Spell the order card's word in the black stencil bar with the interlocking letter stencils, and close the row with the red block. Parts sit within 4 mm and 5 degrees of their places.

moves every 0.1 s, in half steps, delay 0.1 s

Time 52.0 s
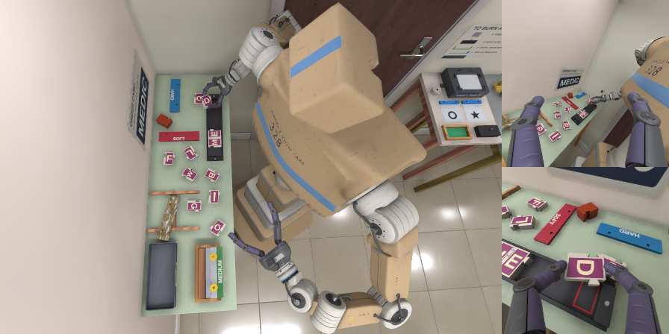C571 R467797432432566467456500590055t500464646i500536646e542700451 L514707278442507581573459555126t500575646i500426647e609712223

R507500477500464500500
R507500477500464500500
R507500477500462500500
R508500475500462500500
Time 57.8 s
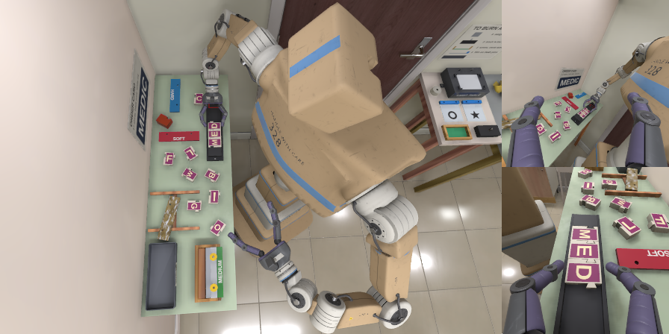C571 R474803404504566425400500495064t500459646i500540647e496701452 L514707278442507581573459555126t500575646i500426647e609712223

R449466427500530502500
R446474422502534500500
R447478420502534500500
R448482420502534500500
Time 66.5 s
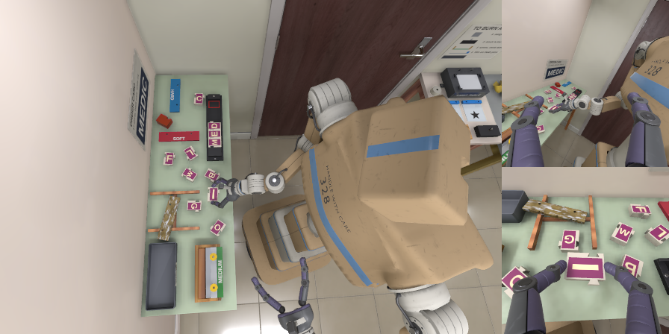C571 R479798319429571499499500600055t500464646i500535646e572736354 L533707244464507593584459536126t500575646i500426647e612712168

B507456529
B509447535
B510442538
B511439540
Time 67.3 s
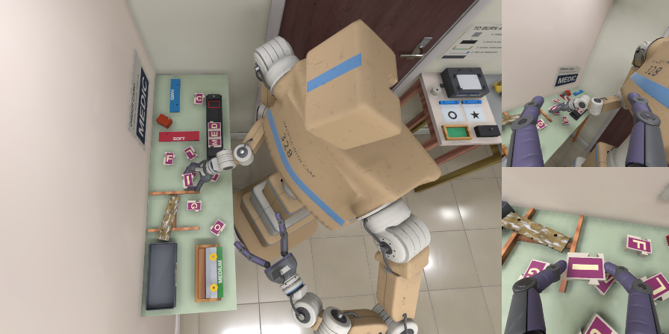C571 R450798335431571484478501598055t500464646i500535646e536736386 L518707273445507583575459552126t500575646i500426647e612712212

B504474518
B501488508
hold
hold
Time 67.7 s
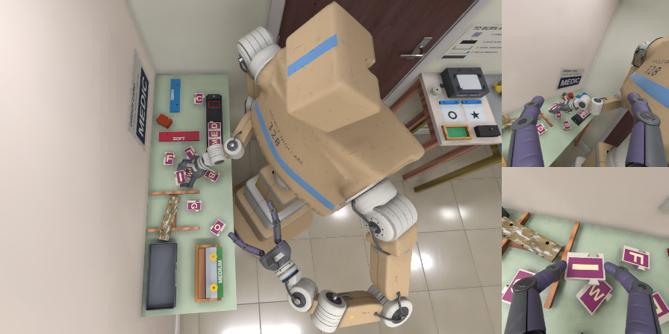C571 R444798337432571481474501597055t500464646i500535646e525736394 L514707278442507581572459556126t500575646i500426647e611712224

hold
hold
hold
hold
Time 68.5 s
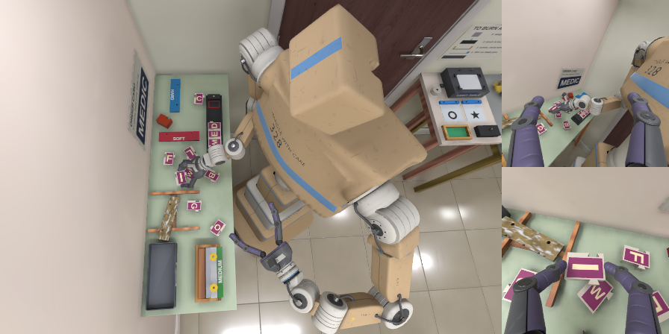C571 R445798337432571482474500597055t500464646i500535646e525736394 L515707277442507581572459555126t500575646i500426647e610712224

R508494527500488500500
R515494542500482500500
R518494555500478500500
R522494567498472500500
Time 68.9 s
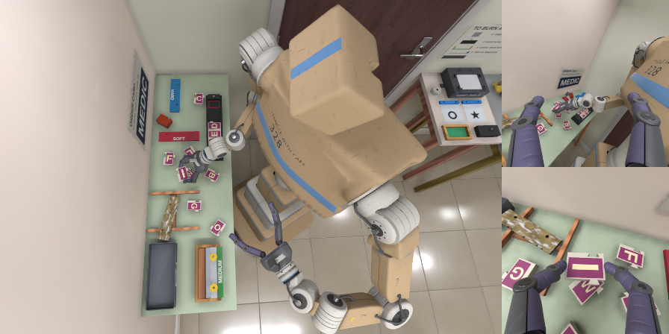C571 R447798343434571475465500594055t500464646i500535646e526735402 L515707277442507581572459555126t500575646i500426647e610712224

R524494573498466500500
R527496580500462502500
R527496580500462502500e467440616
R525498578498464500500
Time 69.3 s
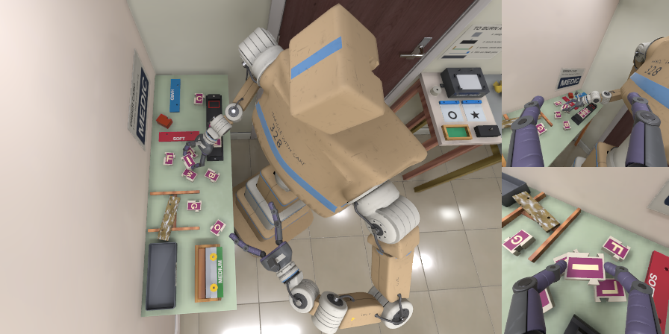C571 R452797358442571460442499582055t500464646i500535646e525727426 L515707278442507581572459555126t500575646i500426647e610712223

R526498576498464498500
R527498578500462500500
R528498576500464500500
R527500578500464500500
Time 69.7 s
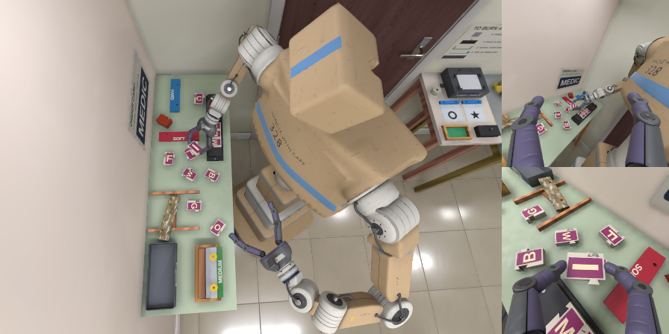C571 R458797374455571445423500563055t500464646i500535646e517713446 L514707278442507581572459555126t500575646i500426647e610712223

R525500578500464500500
R526500576500464500500
R526500574500464500500
R526502576500464502500
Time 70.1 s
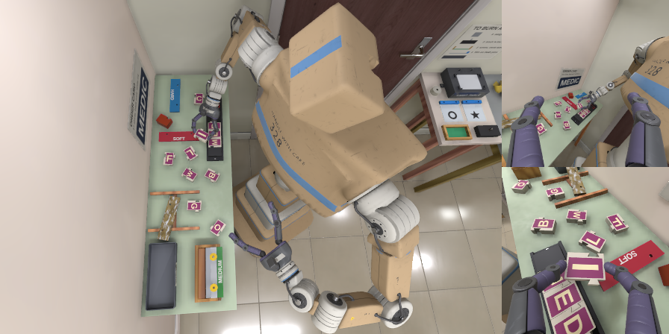C571 R464797390472571435409500541055t500464646i500535646e509701455 L514707278442507581572459555126t500575646i500426647e610712223

R528504576500464500500
R528504574500464500500
R525504571500464500500
R522506565500468500500
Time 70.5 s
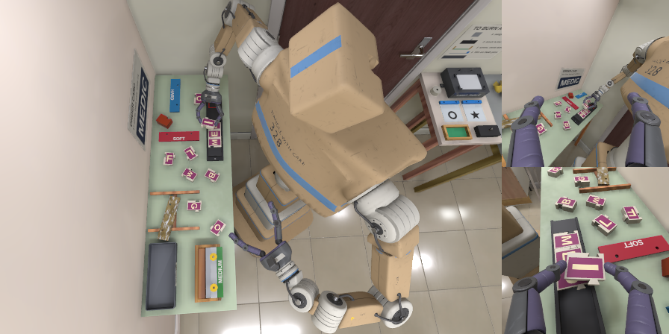C571 R470798407490571430401500515055t500464646i500535646e501695457 L514707278442507581572459555126t500575646i500426647e610712223

R520506554500474500500
R515508540500480500500
R512508529500484500500
R509508516
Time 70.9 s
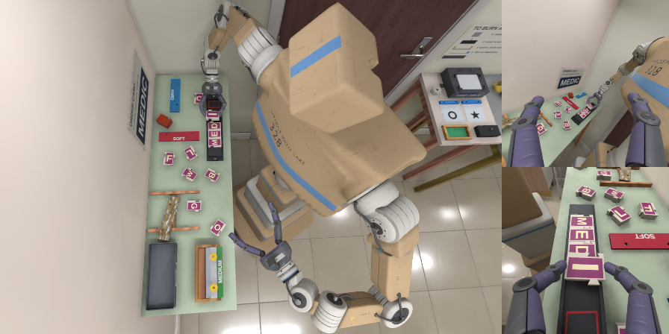C571 R474801417502570429400500497055t500464646i500535646e495695455 L514707278442507581572459555126t500575646i500426647e610712223

R506506508502496500500
hold
hold
hold
hold
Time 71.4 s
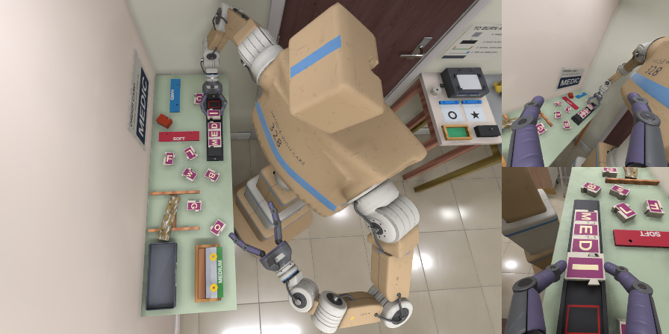C571 R475802419504571430400500494055t500464646i500535646e493697453 L514707278442507581572459555126t500575646i500426647e610712223

hold
R505498497
hold
hold
R502496498
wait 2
R503498497
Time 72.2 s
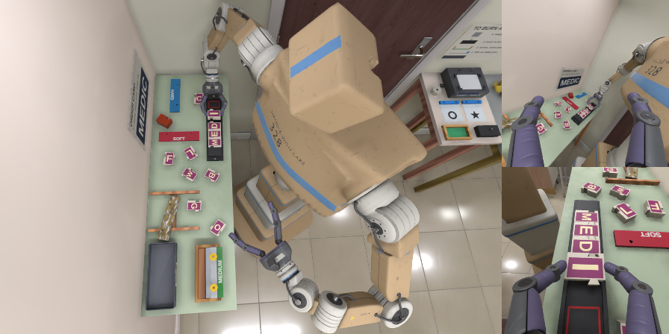C571 R475802419504571430400500494055t500464646i500535646e494697453 L514707278442507581572459555126t500575646i500426647e610712223

R502500492
R502502490
R504502493
R503504495
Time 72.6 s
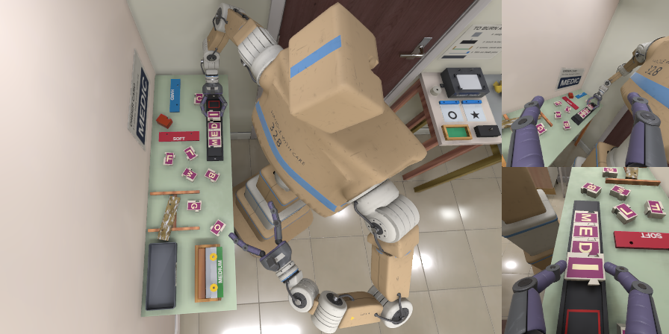C571 R475802417504571429400500494055t500464646i500535646e494697453 L514707278442507581572459555126t500575646i500426647e610712223

R501506496
R500506498
R504506501
R504506501
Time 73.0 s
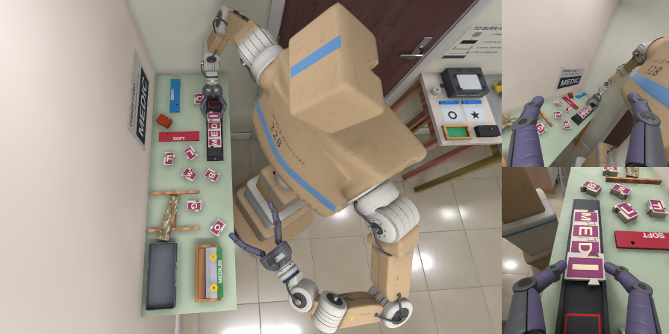C571 R475804416504571430400500494055t500464646i500535646e494699452 L514707278442507581572459555126t500575646i500426647e610712223

R502506498
R502506498
R502506498
R502506500
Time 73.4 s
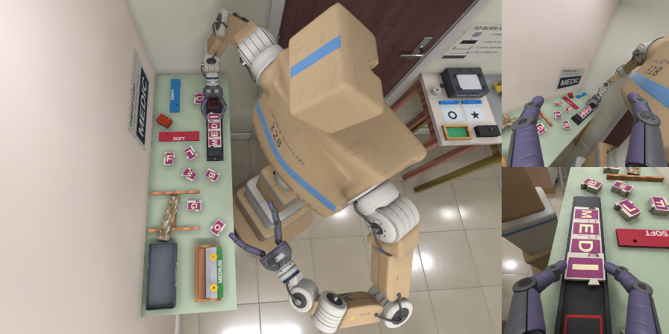C571 R475806416504571430400500494055t500464646i500535646e493701451 L514707278442507581572459555126t500575646i500426647e610712223

R502506500
R502506498
hold
hold
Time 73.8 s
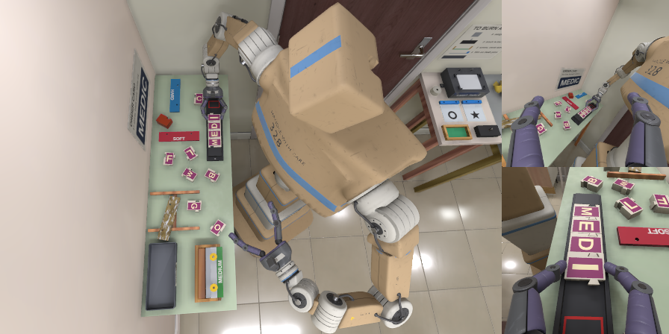C571 R475808416504571429400500494055t500464646i500535646e493703449 L514707278442507581572459555126t500575646i500426647e610712223

hold
Rt500509499i500487498
Rt500501500i500498500
Rt500498500i500502500
Rt500496500i500504500
Rt500495500i500505500
Rt500495500i500505500
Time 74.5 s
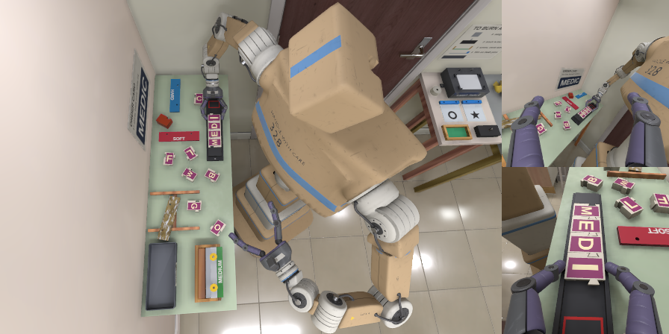C571 R475808416504571430400500494061t500460646i500539646e493703449 L514707278442507581572459555126t500575646i500426647e610712223

Rt500498500i500503500
Rt500499500
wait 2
R504492501
R504478501
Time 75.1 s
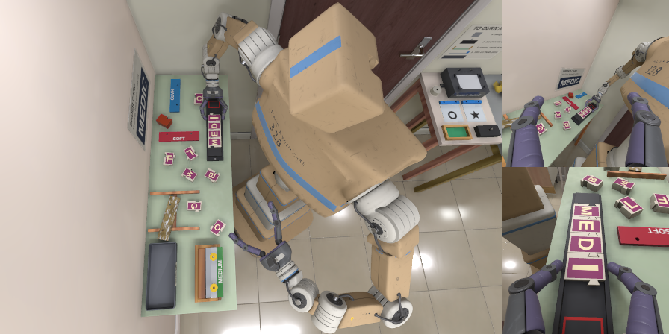C571 R475808416504571430400500494068t500457646i500542646e493703449 L514707278442507581572459555126t500575646i500426647e610712223

R496464501500502500500
R482454498500510500500
R466454494500520500500
R454460496500530500500
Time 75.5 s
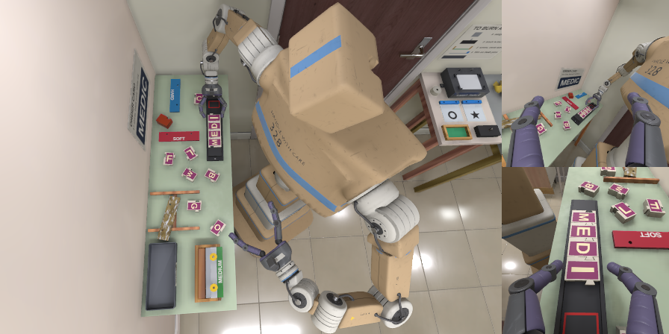C571 R473802416502571430400500497068t500457646i500542646e494697454 L514707278442507581572459555126t500575646i500426647e610712223

R451472499500534500500
R452480501502536500500e520488513
R458484505502536500500e520490511
R463486508502536502500
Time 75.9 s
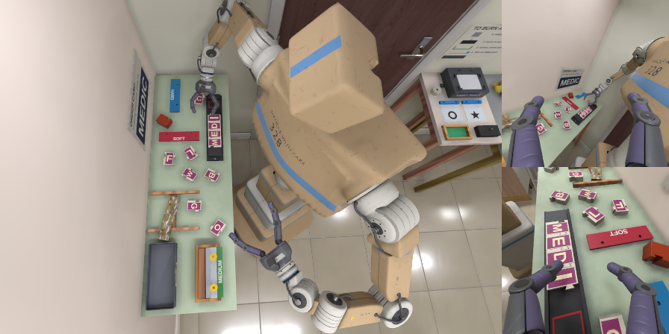C571 R462796416486572432402501520068t500457646i500542646e498692457 L514707278442507581572459555126t500575646i500426647e610712223

R471490512502536500500
R476492517500538500500
R481492520500538500500
R486494524502536500500
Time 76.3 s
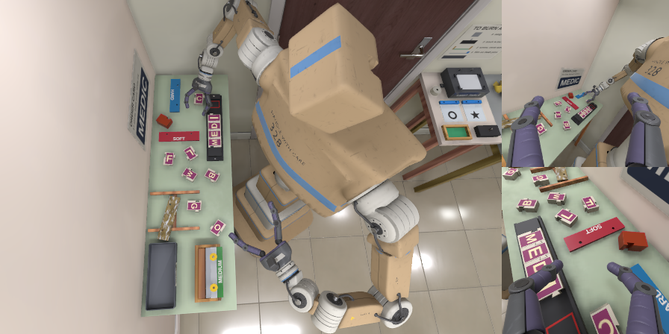C571 R454794419469573439411501546068t500457646i500542646e504692459 L514707278442507581572459555126t500575646i500426647e610712223

R492496525502536500500
R497498530502536500500
R505498534502536500500
R510498537502536498500
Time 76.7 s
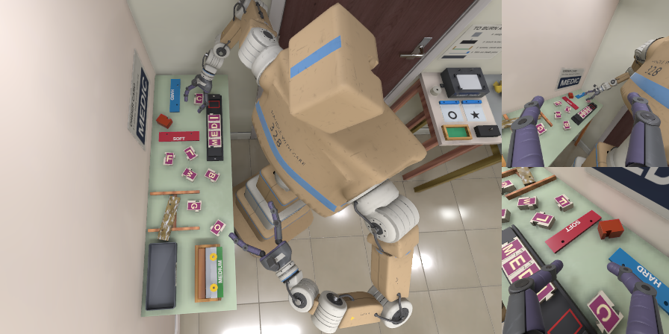C571 R451794425454574450427500568068t500457646i500542646e513693459 L514707278442507581572459555126t500575646i500426647e610712223

R513500542500536498500
R520502546500536498500
R524504547502536500500
R523506542502530500500
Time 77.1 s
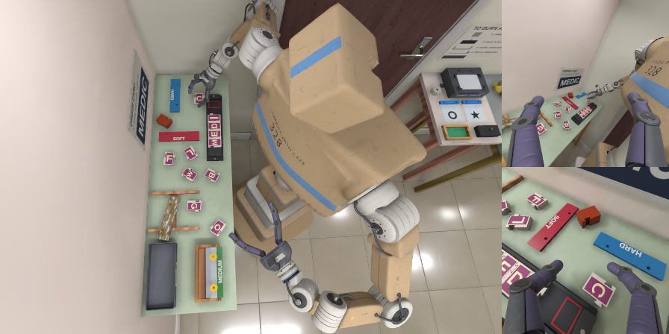C571 R453794434444575465448501585068t500457646i500542646e523693459 L514707278442507581572459555126t500575646i500426647e610712223

R523506536500524500500
R518506527500518500500e518502494
R514506520500514498500
R508506512
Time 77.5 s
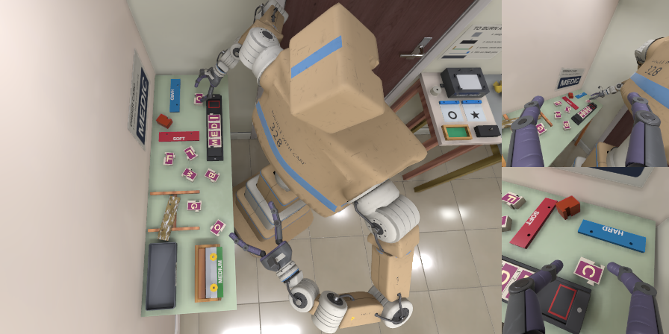C571 R458796443438575476465501594068t500457646i500542646e530695457 L514707278442507581572459555126t500575646i500426647e610712223

R503504505502504500500
hold
R502498500500500500500
hold
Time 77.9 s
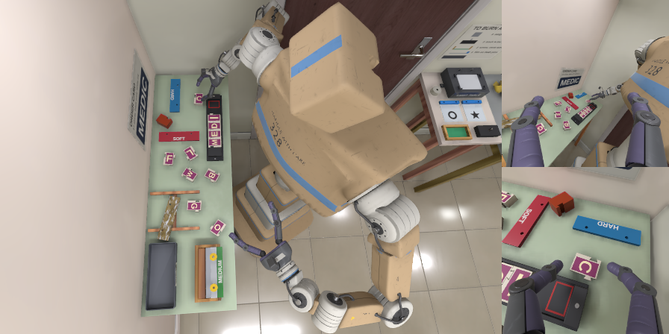C571 R458797444438576479469500595068t500457646i500542646e531695456 L514707278442507581572459555126t500575646i500426647e610712224

hold
hold
R497506497
R491516496
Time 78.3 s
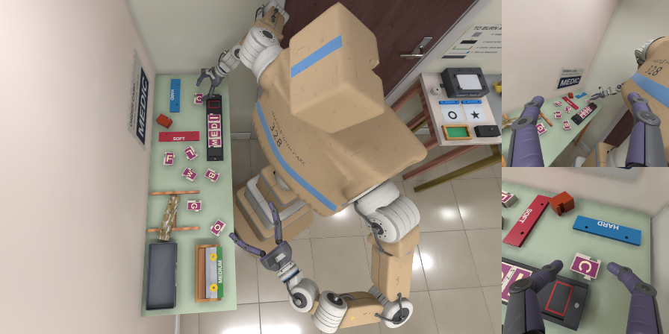C571 R458797445438576479468500595068t500457646i500542646e531695456 L514707278442507581572459555126t500575646i500426647e610712224

R488524497
R488530497
R493534496
R497532497502500500500
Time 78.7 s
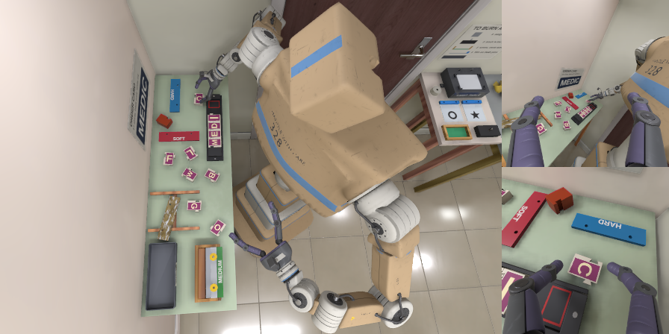C571 R456803444438575479468501595068t500457646i500542646e528701454 L514707278442507581572459555126t500575646i500426647e610712224

R500528498
R502524500
R502516500
R502508500
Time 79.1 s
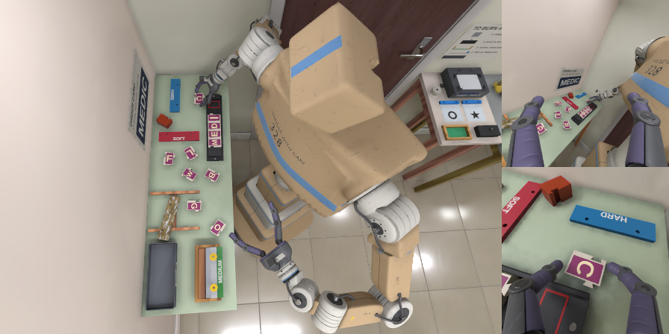C571 R455809443438575479468500595068t500457646i500542646e526707450 L514707278442507581572459555126t500575646i500426647e610712224

R500502500
hold
hold
hold
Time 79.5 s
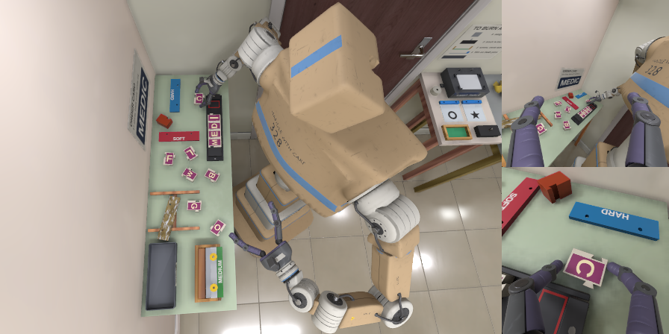C571 R455811444438576479468500595068t500457646i500542646e525708449 L514707278442507581572459555126t500575646i500426647e610712224

R502498500t500505500i500495500
R502498502
Rt500505500i500495500
Rt500501500i500499500
Rt500506499i500491499
Rt500511498i500483497
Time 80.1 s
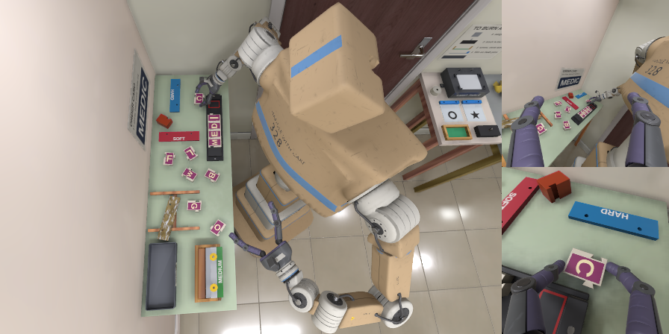C571 R455811444438576479468500595062t500461646i500539647e525708449 L514707278442507581572459555126t500575646i500426647e610712224

R502494498t500514498i500479496
R502482498
R500466498t500515498i500478496
R494452492500492502500
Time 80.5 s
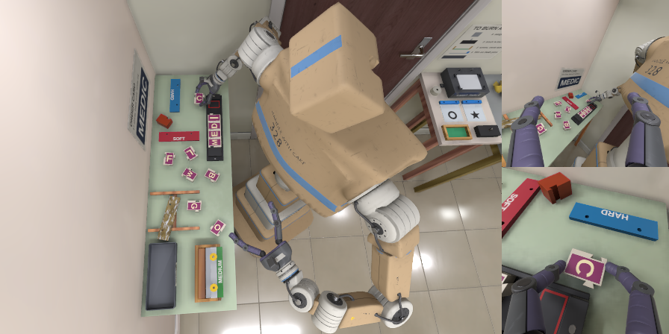C571 R455810444438576479468500595058t500462646i500537646e526707450 L514707278442507581572459555126t500575646i500426647e610712224

R488448483498482502500
R482454473498472500500
R479464468500466500500
R480472469500464502500
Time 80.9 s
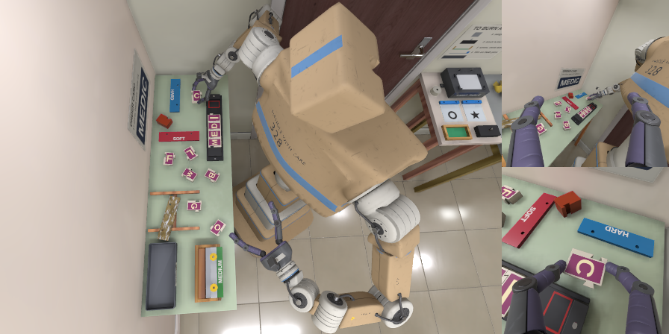C571 R453801441440575474460500592058t500463646i500538646e524699456 L514707278442507581572459555126t500575646i500426647e610712224

R484478470500462502500
R488484473500464500500e446480510
R492486473500464500500
R495488476500462500500
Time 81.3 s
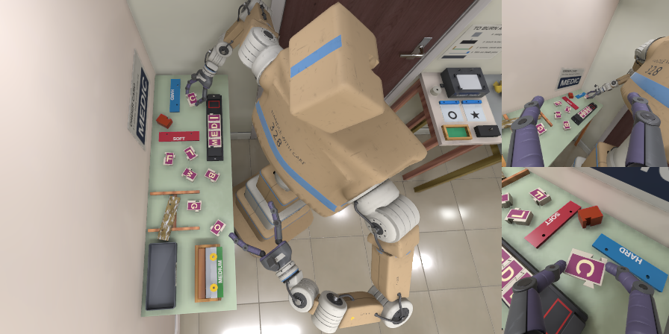C571 R449796433450575457434500576058t500463646i500538646e514694459 L514707278442507581572459555126t500575646i500426647e610712224

R501490480500462500500
R504492482500462500500
R507492485500462500500
R511494488500464500500
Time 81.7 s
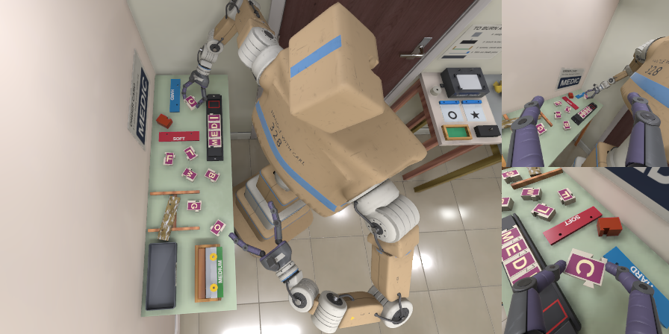C571 R449794428464575445416499554058t500463646i500538646e504691459 L514707278442507581572459555126t500575646i500426647e610712224

R517496489500464500500
R520498492500464500500
R524498495500464500500
R528498496500462500500
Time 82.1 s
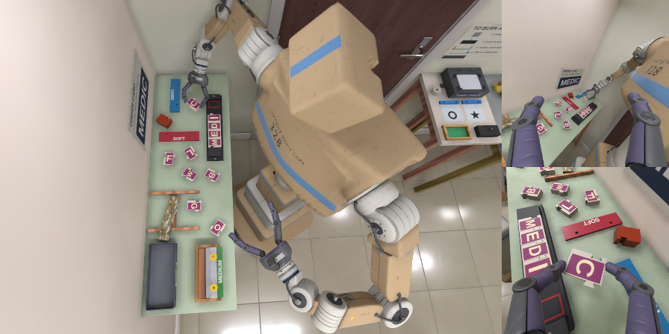C571 R452794426480575437404499529058t500463646i500538646e495690457 L514707278442507581572459555126t500575646i500426647e610712224

R531500499500462500500
R536502502500464500500
R540504503500462500500
R544508506500464500500
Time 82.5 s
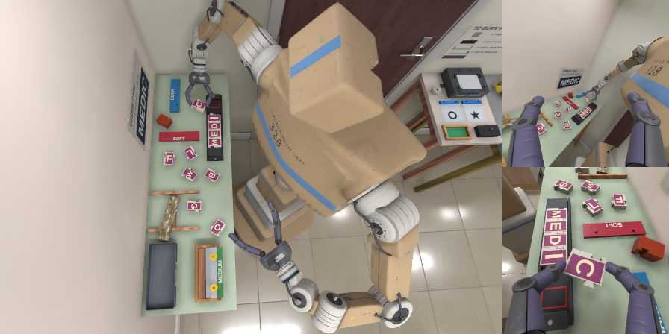C571 R459795426498575434400499502058t500463646i500538646e488690454 L514707278442507581572459555126t500575646i500426647e610712224

R545510508500464500500
R545512508500466500500
R541512509500472498500
R535514508502480498500
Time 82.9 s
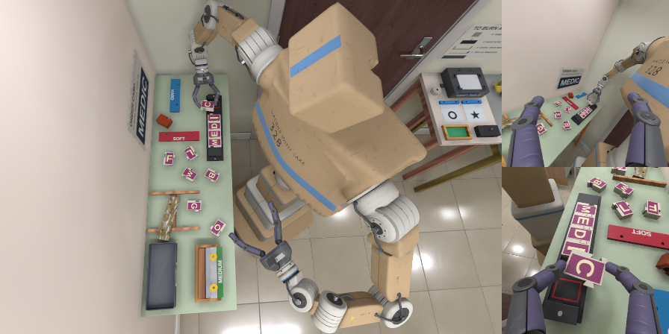C571 R468797428515575435403499476058t500463646i500538646e484693451 L514707278442507581572459555126t500575646i500426647e610712224

R523514505502486500500
R516512504500490500500
R508510500
hold
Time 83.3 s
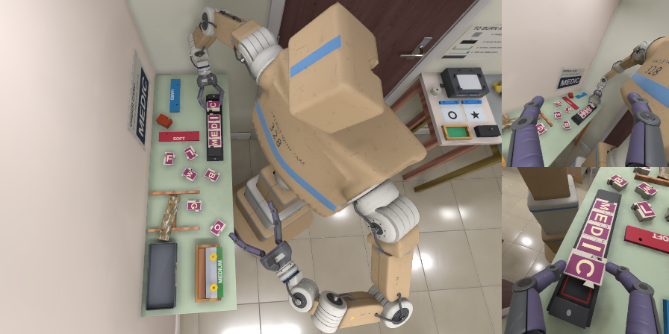C571 R474801429523575438407499464058t500463646i500538646e482697448 L514707278442507581572459555126t500575646i500426647e610712224

hold
hold
R504498499
R503500495
R504502491500502500500
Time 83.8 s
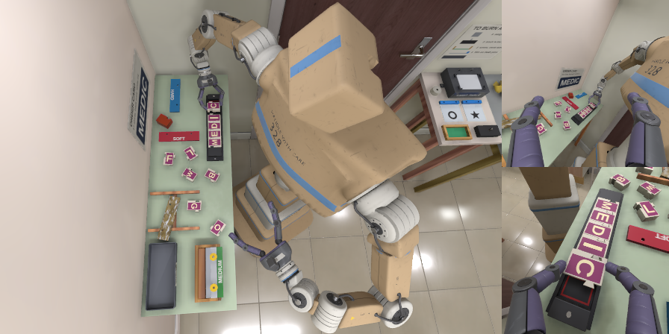C571 R474802429523575438407499464058t500463646i500538646e482698447 L514707278442507581572459555126t500575646i500426647e610712224

R504504491
R504506493500502500500
R503506497
R502506498
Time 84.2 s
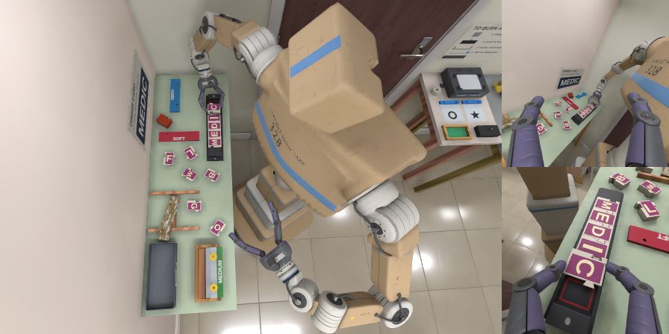C571 R474803427523575437406499465058t500463646i500538646e482699447 L514707278442507581572459555126t500575646i500426647e610712224

R502508498
R502510498
R502510498
R502508498
